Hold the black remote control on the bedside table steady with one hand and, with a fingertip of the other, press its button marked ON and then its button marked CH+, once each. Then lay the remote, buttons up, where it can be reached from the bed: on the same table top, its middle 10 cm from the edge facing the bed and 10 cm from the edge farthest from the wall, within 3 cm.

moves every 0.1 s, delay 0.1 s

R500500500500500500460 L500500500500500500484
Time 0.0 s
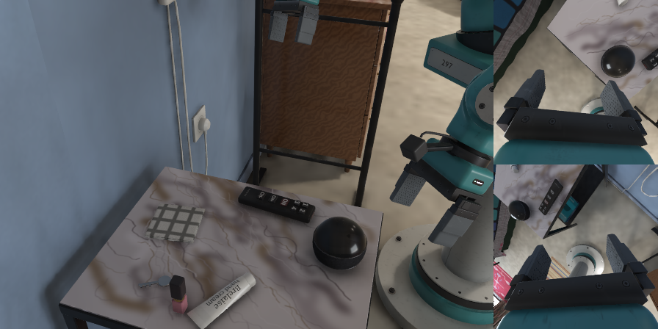C536 R523602497483590459451528582094 L562621377460589478475513596094

R500502495499499500460 L497501504499502500500
R500505488498498500460 L493503510497504501500
R499509480496498500460 L489505518496507502500
R498514472494497499460 L484507526495510504500
R498517468493496499460 L482509530495512504500
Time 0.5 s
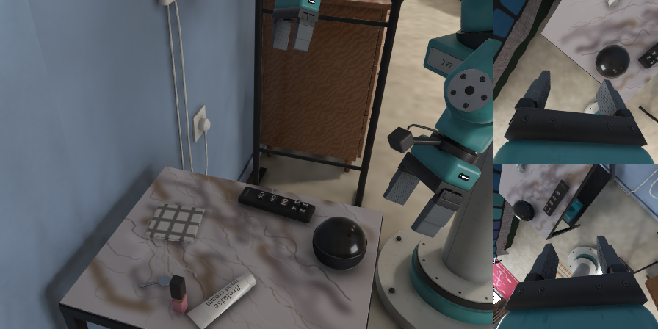C536 R522605491484588454449532580061 L559623383456587477483517597078

R498519469493496500460 L481509532495513504500
R498519470493497500460 L483510531497513505500
R498520470493498499462 L482511532498513505500
R498521470493498499500 L482512532499513504500
R499523471493498500500 L483513532501513504500
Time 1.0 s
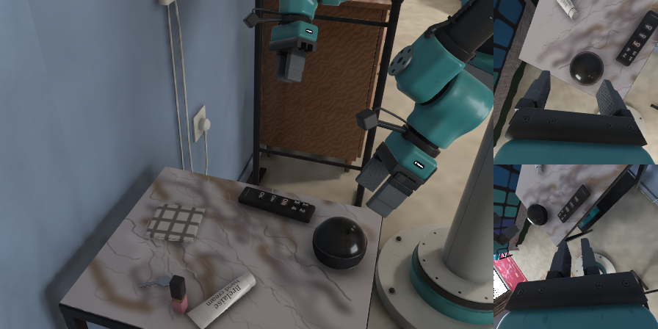C536 R521616474489581443445543572016 L549628400444581485505522597078

R499523473493498500500 L484514531503512504500
R498524473493499500500 L483515531504512503500
R498524474493499500500 L484517530504511502500
R499526475494499500500 L484519528506511502500
R498527476494500500500 L484520527507510501500
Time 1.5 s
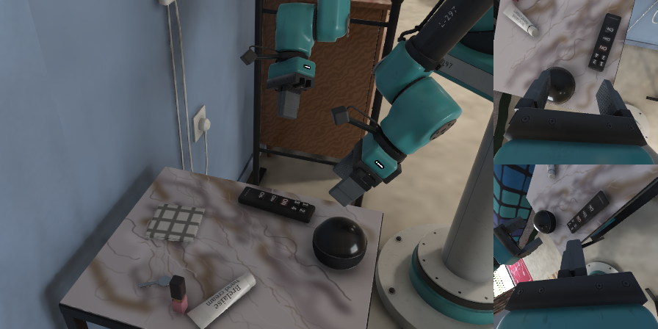C536 R521629459491573433443552564000 L540637417439579503526516595078

R498527476493500500500 L485523525508509500500
R498525481494500501500 L487522520508508500500
R498523485495501501500 L489522515507506500500
R499517489496501500500 L492517509506504500500
R499513493497501500500 L494512504504502500500
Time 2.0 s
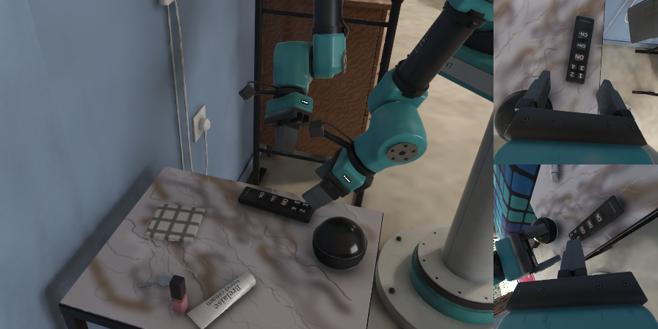C536 R520643448490566425443558559000 L533649429441577523540503592078

R499507496 L497507501502501500500
L499503500501501500500
hold
L500500500
hold
L497504501
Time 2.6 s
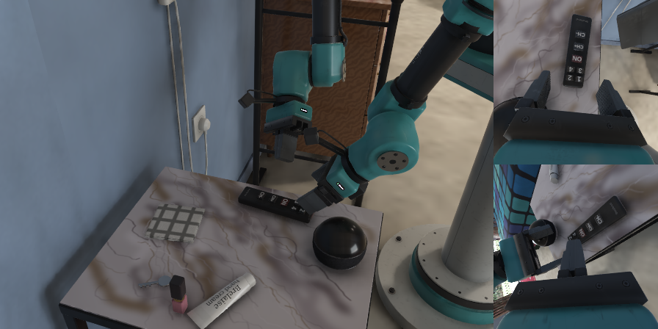C536 R519645447489564424443559558000 L531651429442577527542500591078

L494509504
L492515506500499500500
L491518505
L492519504
L493516503
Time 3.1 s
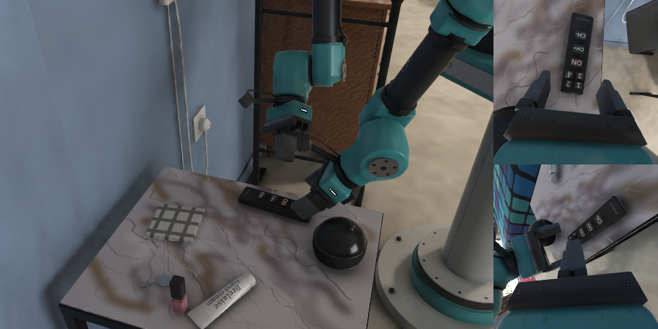C536 R519645447489564424443559558000 L528657431441577526541500591078

L496514502
L497511501
L498507501
L499502500
hold
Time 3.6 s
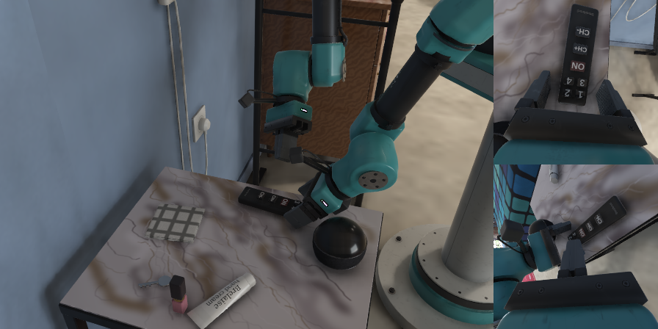C536 R519645447489564424443559558000 L526664432441577526541500591078

hold
L500500500500500500460
L500500500500500500460
L500500500500500500460
L500500500500500500460
L500500500500500500460
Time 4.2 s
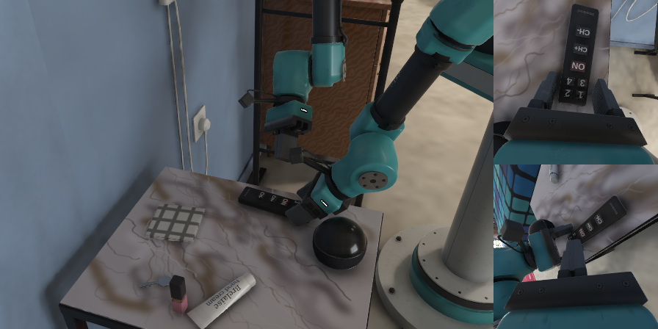C536 R519645447489564424443559558000 L526664432441577526541500591056

L500500500500500500460
L500500500500500500490
L500500500500500500490
L500500500500500500490
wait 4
R499505490
R498511479
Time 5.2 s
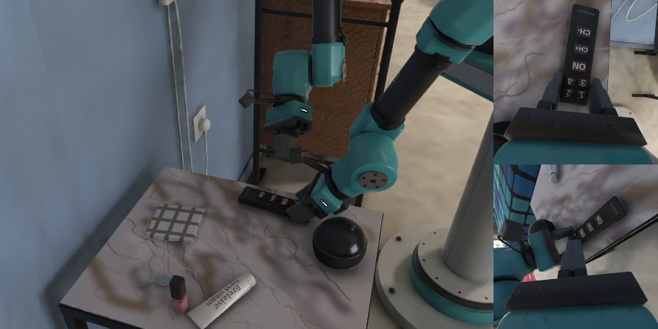C536 R519645446489564424444559558000 L526664432441577526541500591046

R498516472
R497518472
R498520475
R498520484
R499517491
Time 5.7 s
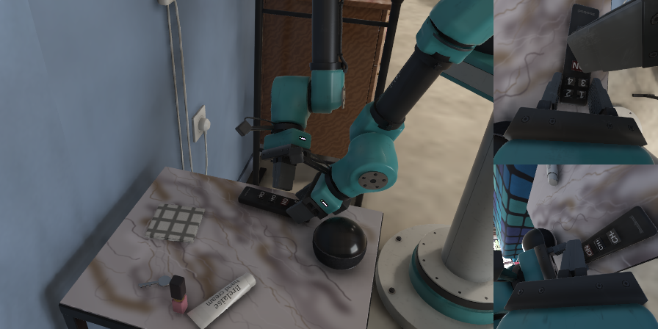C536 R518655433489564424443559558000 L526664432441577526541500591046

R500513497
R500510500
R500508501
hold
hold
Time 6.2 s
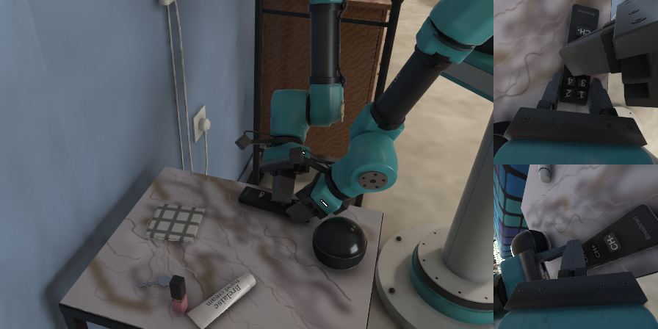C536 R518660431489564424443559558000 L526664432441577526541500591046

R500496500
R499490501
R494488503
R489492505
R486497506
R487503506
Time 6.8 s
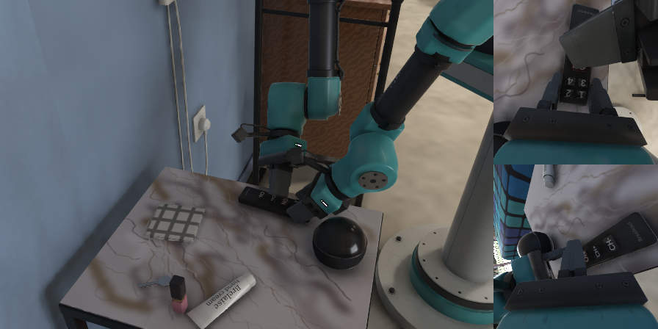C536 R515656432489564424443559558000 L526664432441577526541500591046

R492508504
R498509501
R500509500
R500508500
R500505500
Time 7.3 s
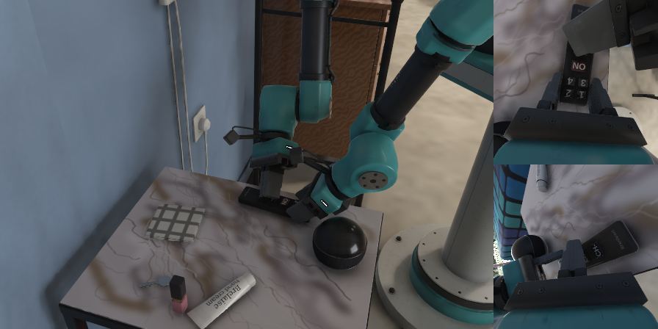C536 R512660434489564424443559558000 L526664432441577526541500591046

R500502500
R500494500
R500487500
R500489500
hold
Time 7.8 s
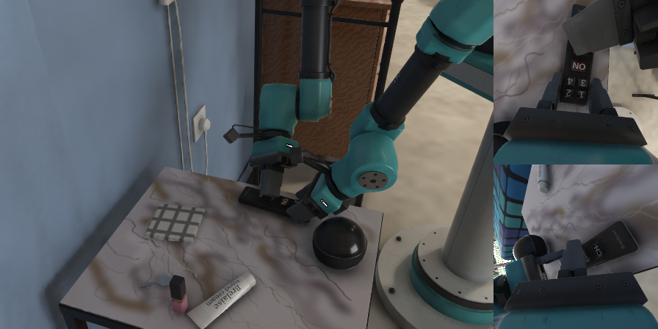C536 R512658434489564424444559558000 L526664432441577526541500591046

hold
hold
R501494511
R503487523
R504482532
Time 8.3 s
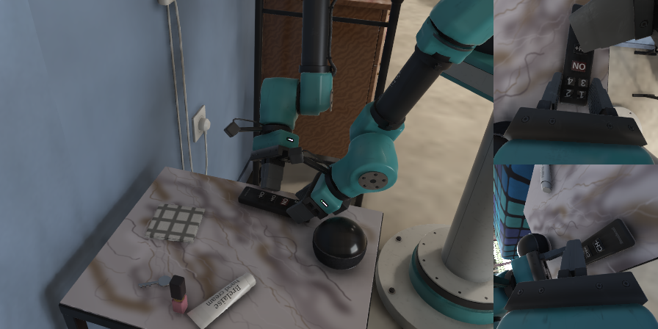C536 R512655437489564424443559558000 L526664432441577526541500591046

R505481535
R505480537 L500496500
R505480537 L500491500
R505483531 L500484500
R503487524 L500478500
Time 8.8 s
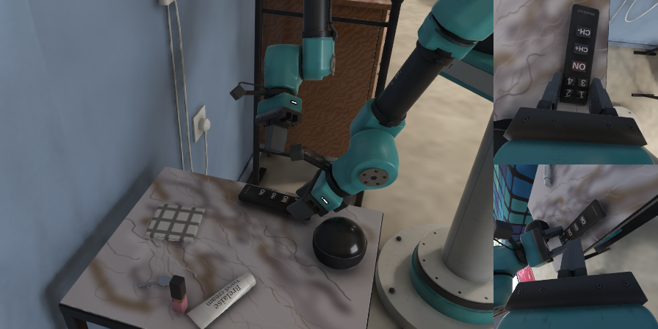C536 R515644456489564424444559558000 L526661432441577526541500591046

R502493513 L500478500
L500482500
L500490500
hold
hold
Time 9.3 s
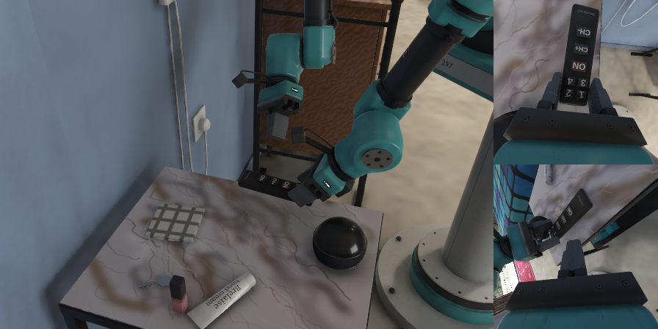C536 R516641461489564424443559558000 L526653432441577526541500591046

hold
L496491491500497500500
L493482480500494500500
L492477467500492501500
L493476456500490501500
L496480450500489500500
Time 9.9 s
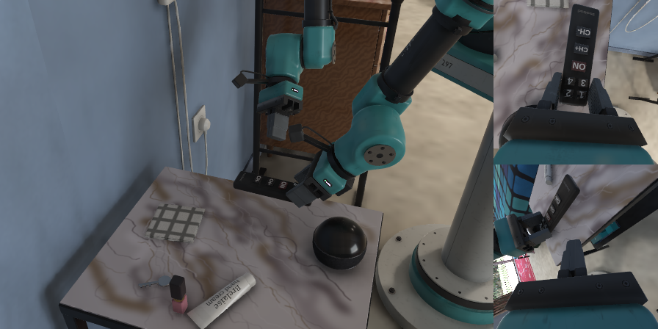C536 R516641461489564424444559558000 L523646424439577522534500594046

L500486447500489500500
L505492446500489500500
L508496446500489500500
L512502446500489500500
L515509448500489501500
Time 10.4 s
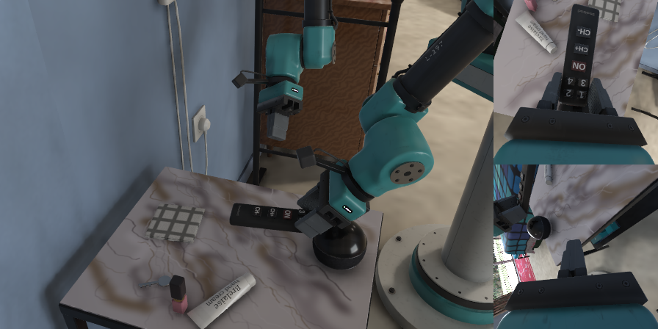C536 R516641461489564424444559558000 L524640396436577509514500599046

L518520454500489500500
L518528461500489500500
L514533472500490500500
L510535483500492500500
L505529493499496500500
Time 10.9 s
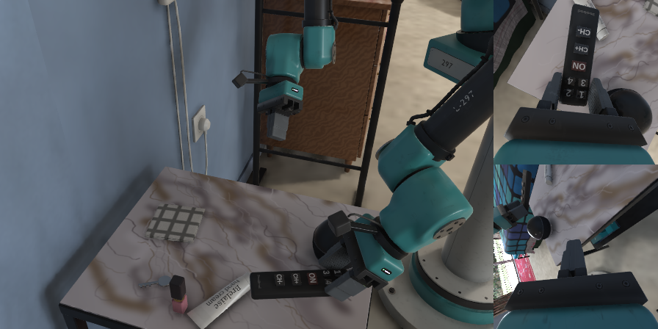C536 R516641461489564424443559558000 L533652372436577496493499600046

L503525497
L502518499
L500510500
L500506500
L500503500
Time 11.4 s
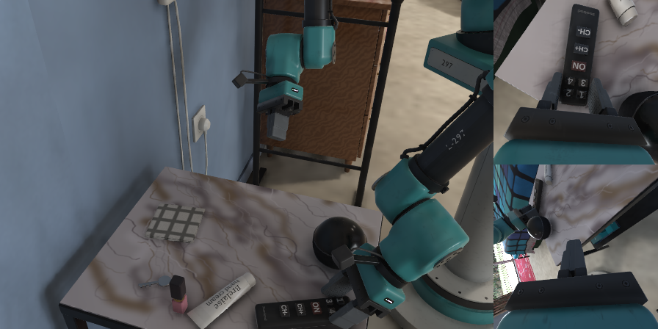C536 R516641461489564424443559558000 L534663370436577493490500599046

L500502500
hold
hold
L500502500500500500528
hold
hold
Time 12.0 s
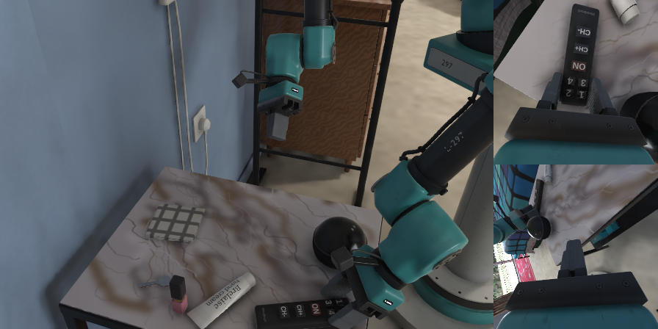C536 R516641461489564424444559558000 L534664370436577493490500599051

L500501501
hold
hold
L501498501
L503492501
